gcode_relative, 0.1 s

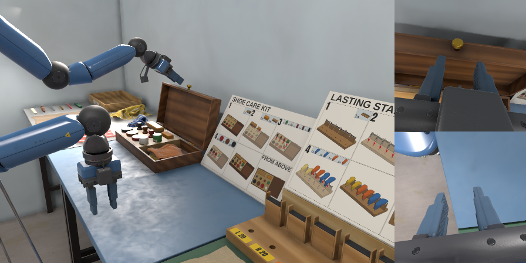R 315 -291 99, 1 0 -100, 100 1 1, 39. L 814 207 304, 77 0 -63, -4 -100 -5, 44. Base. Camera 105 -1068 548, 51 80 -31, 84 -54 0

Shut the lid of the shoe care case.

T2 G91 G1 X2.5 Y0.9 Z0.7 A-0.4 B0.0 C0.4 S44.3
